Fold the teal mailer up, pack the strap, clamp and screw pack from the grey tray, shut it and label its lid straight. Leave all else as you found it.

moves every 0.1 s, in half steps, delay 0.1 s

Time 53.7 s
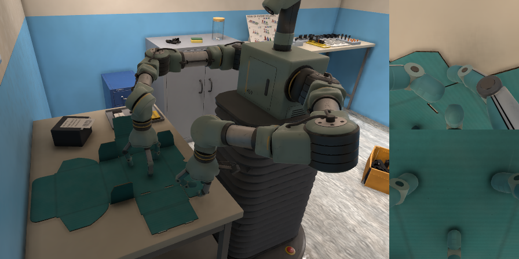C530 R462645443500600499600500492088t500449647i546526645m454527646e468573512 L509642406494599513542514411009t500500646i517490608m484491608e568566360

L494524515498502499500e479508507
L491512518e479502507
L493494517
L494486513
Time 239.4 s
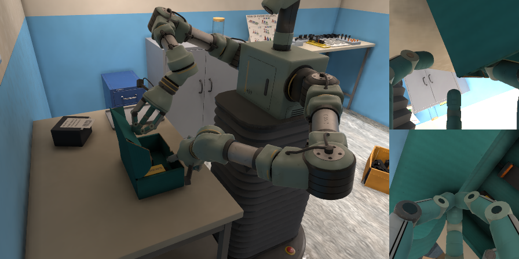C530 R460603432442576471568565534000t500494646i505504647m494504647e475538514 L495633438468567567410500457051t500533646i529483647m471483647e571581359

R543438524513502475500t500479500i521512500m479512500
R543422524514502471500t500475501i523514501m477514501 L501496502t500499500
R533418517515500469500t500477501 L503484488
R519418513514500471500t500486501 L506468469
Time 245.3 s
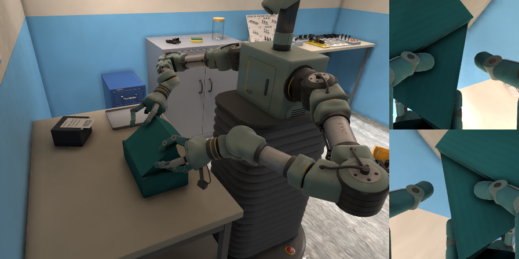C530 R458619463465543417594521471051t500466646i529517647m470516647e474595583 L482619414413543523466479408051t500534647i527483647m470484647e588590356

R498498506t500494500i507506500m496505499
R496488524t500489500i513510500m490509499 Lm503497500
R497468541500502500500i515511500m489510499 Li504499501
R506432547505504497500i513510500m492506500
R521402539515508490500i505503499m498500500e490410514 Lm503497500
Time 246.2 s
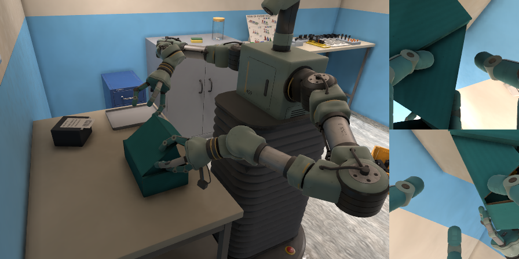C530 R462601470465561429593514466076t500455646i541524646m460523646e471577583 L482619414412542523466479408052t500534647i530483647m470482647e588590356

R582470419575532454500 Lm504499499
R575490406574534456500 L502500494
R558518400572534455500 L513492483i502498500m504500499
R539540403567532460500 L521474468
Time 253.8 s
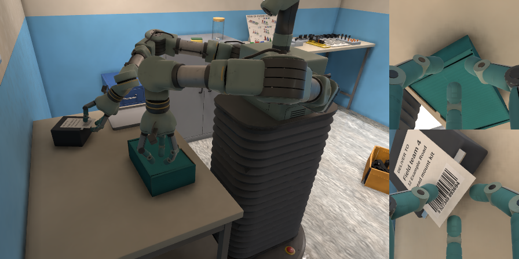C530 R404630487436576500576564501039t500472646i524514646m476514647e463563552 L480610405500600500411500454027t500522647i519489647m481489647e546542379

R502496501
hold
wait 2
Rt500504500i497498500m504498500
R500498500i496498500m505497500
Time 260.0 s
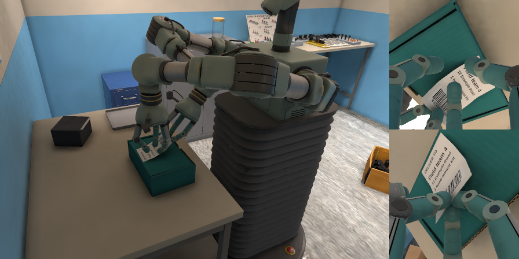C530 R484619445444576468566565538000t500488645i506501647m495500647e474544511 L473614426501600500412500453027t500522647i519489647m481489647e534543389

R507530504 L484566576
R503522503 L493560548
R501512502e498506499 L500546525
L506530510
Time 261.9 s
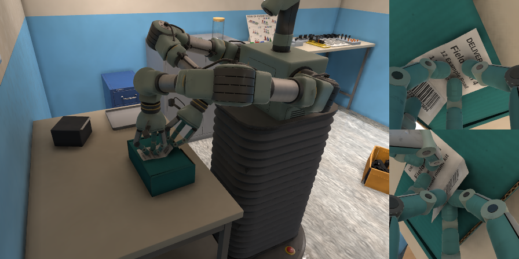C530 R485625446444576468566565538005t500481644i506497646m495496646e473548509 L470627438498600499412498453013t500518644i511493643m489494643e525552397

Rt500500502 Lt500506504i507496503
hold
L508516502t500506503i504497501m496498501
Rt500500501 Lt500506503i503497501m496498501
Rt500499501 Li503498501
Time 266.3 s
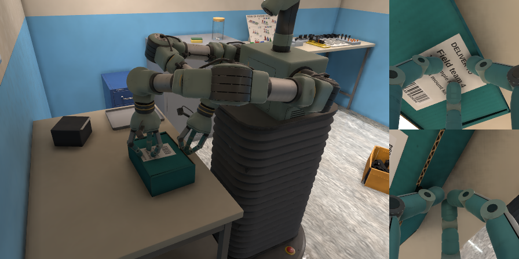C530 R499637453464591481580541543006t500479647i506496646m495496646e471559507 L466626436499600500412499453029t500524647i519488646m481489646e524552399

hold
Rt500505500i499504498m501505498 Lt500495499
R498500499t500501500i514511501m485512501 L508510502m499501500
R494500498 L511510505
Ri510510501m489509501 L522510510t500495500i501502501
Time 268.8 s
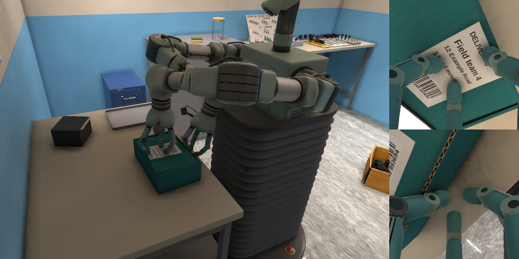C530 R503638455463591480580542544021t500484645i517510646m482510646e472559506 L475626441495600498412495453040t500540650i519489646m481489646e527550395

R500498500 L493500496
R505500503t500484500 L489490495t500504503i500499501
R507498504t500500499 L498482499t500523514
Rt500510499 L505480503t500524514m499499501
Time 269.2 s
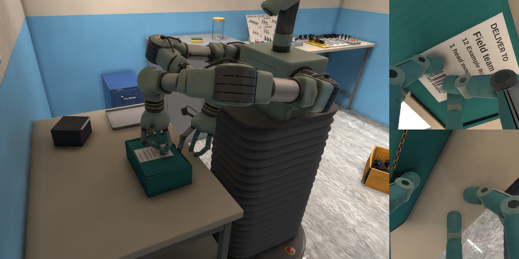C530 R503638455463591481580541543045t500448652i517510646m482510646e472559505 L473627440500600500412500453015t500497633i519489646m482489646e526551396

R505498503t500524497
Rt500526496 Lt500506502
Rt500520496
hold
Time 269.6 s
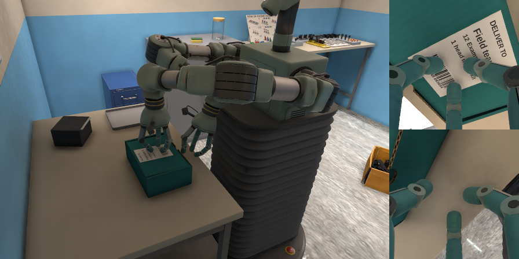C530 R503638456464591481580541543031t500470649i517510646m482510646e472559505 L473624440500600500412500453027t500521647i519489646m480489647e526550396

Rt500504499 Lt500501500
R498498499 L498498499
R484498491 L478498490
R469498483 L456502480
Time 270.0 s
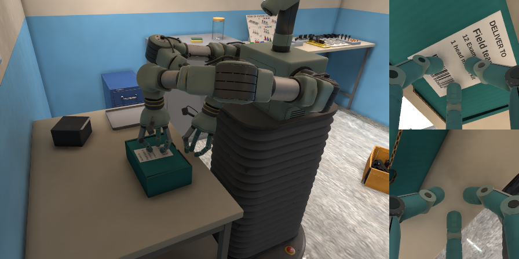C530 R503638456464591481580541543024t500480647i517510646m482510646e472560505 L473624440500600500412500453028t500522647i519489646m480489647e526550396

R462498481 L454508477
R467498483 L467512483
R478498490 L488514493
R488496493 L498512499
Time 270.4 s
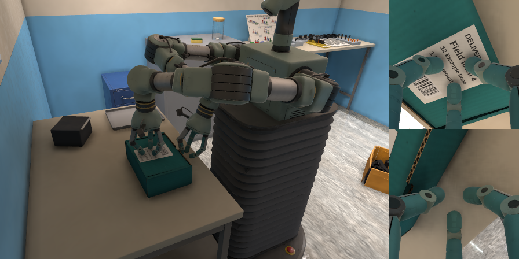C530 R498638453464591481581541543024t500480647i517510646m482510646e471560508 L467626437501600500412501453028t500522647i519489646m480489647e524552399

R495496497 L504508501
L507508504m501501500
L516508509
L527508514t500501501
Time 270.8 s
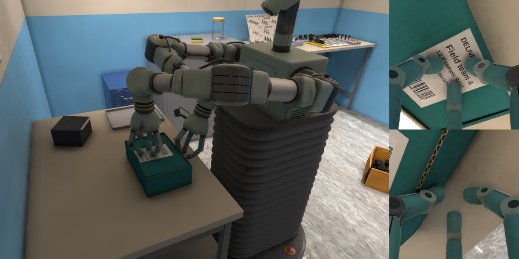C530 R496638452464591481580541543024t500480647i517510646m482510646e470560509 L466626437500600500412500453028t500521646i519489646m480489647e524553399

L538508519
L544508522
L548510523
L547510525t500498500
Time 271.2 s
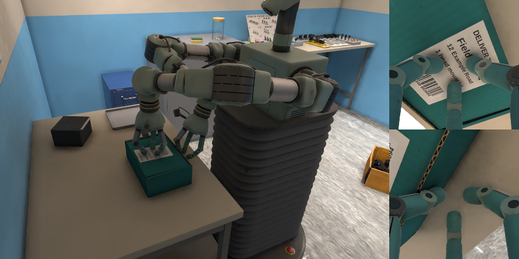C530 R496638452464591481580541543024t500481646i517510646m482510646e470560509 L470626439499600500412499453028t500524647i519489646m481489647e525552397

L546510523
L544510522
R503498503 L533508515t500496500
R507498504t500498500 L522508510
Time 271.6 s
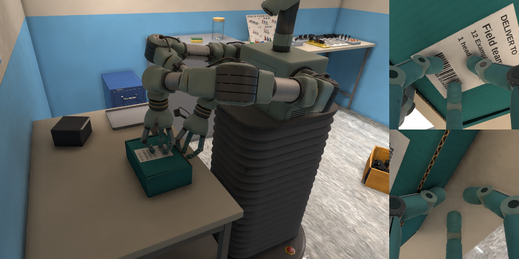C530 R496638452464591481580541543023t500481646i517510646m482510646e470560509 L476626442498600499412498453029t500524647i519489646m481489647e527551395

L513508506t500496499
Rt500499500
Rt500501500
hold
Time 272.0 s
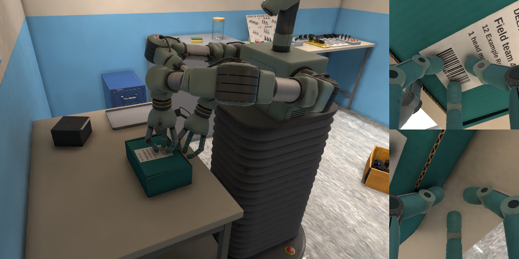C530 R497638452464591481580541543025t500479646i517510646m482510646e471560508 L478627443499600500412499453027t500521646i519489646m481490647e527551395

Lt500499500
Lm499499500
Lm499498500
Rt500495500i504502500m496502500 Lt500504500i504498500m496496500
R503498503t500487500i511507500m489506500 L509506505t500514500i511494500m489493500
R507498504t500480500i518510500m483510500 L511506505t500524500i517490500m482490500
R509498505t500482500i515509500 L511504505t500526501i518490500m481489500
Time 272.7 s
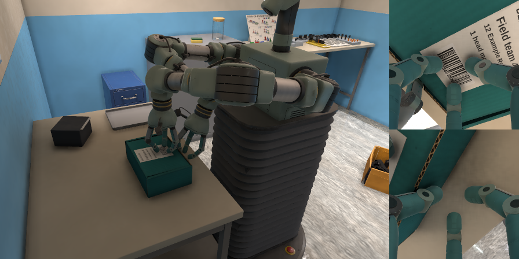C530 R497638452464591481580541543032t500476646i521512646m479512646e471560508 L479627443499600500412499453033t500524645i522488646m478487646e527551395

R509496505t500485500 L508502502t500522500i515491499m484491499
R512486508t500494500m496502500 L501486498t500515500i505497500m494496500
R513468512t500499500 L498468491i499500500m501501500
R501438527501500496500t500502500e496454536 L503444466t500501501i497502501m504502501
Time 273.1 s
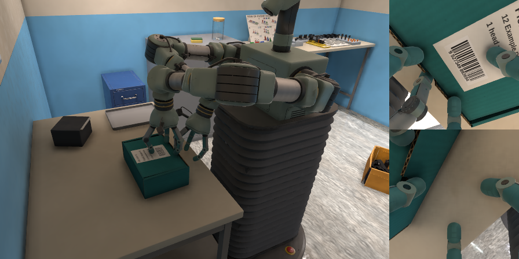C530 R498637453464591481580541543067t500457646i535521647m465520646e471560508 L480627444500600500412500453078t500549645i539477646m460477646e527551395

R484414543503500495500 L513430437t500492501m504502500
R465402561505500489500 L528432410t500490501i498501500
R452406572509500484500 L542438399t500492501
R437418578510500480500 L551450394t500496500
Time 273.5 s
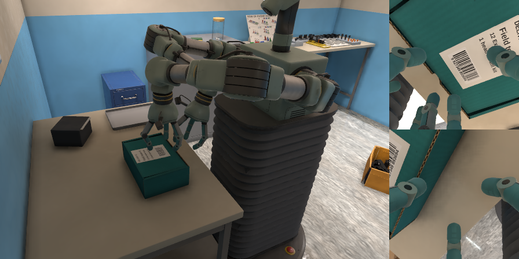C530 R497626459466592482581538543067t500458646i536521646m465520647e470551516 L481617436500600500412500453070t500546646i537479647m463479646e533545390

R428432584512500480500 L558456393
R419446586512500480500 L562460394e589476439
R413458586512500480500 L565462395
R407468585512500480500 L568466394
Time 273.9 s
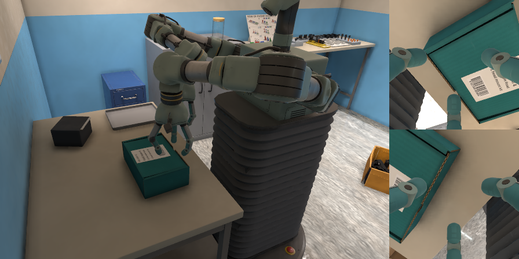C530 R486614472477596487585527545066t500458646i536521646m464520647e467545540 L489610418500600500412500453067t500542646i536479646m464479646e547541379

R404476586509500482500 L566470400
R402482586 L548478428
R402486586503500495500
R402490586
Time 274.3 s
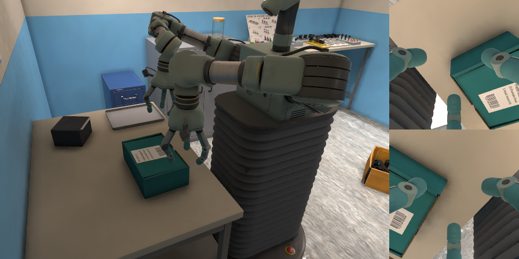C530 R470610486487599492587515546066t500458646i536521646m464520647e468546560 L499605402500600500412500453067t500542646i536479646m464479646e562538370

R405490582
R432494560
hold
hold
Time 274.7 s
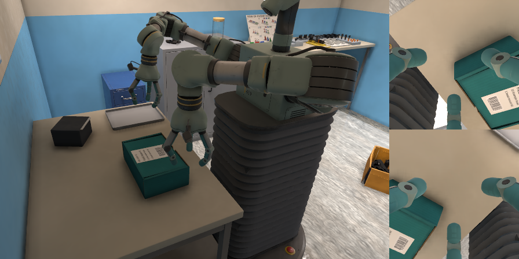C530 R455609499488599493587514546066t500458646i536521646m464520647e471548573 L500605400500600500412500453067t500542646i536479646m464479646e564538370

hold
R502496499
hold
hold
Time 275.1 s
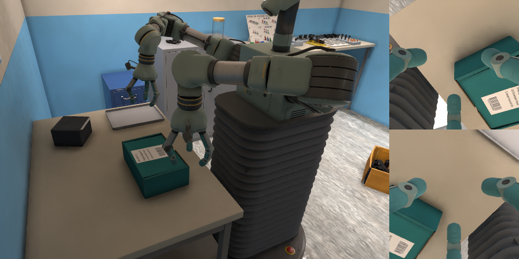C530 R454609500488599493587514547066t500458646i536521646m464520647e472548574 L500605400500600500412500453067t500542646i536479646m464479646e563538370

hold
hold
hold
hold
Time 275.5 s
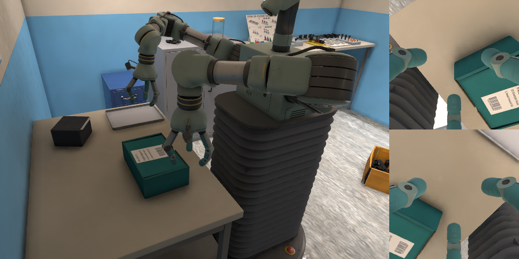C530 R454609500487599493587514547066t500458646i536521646m464520647e472548574 L500605400500600500412500453067t500542646i536479646m464479646e563538370

hold
hold
hold
hold
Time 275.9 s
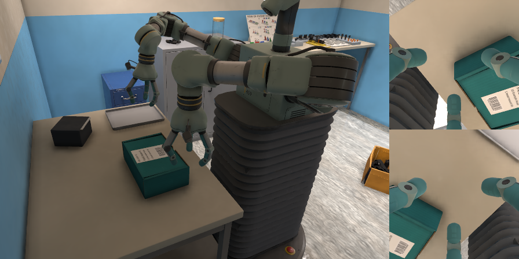C530 R454609500487599493587514547066t500458646i536521646m464520647e472548574 L500605400500600500412500453067t500542646i536479646m464479646e563538370

done
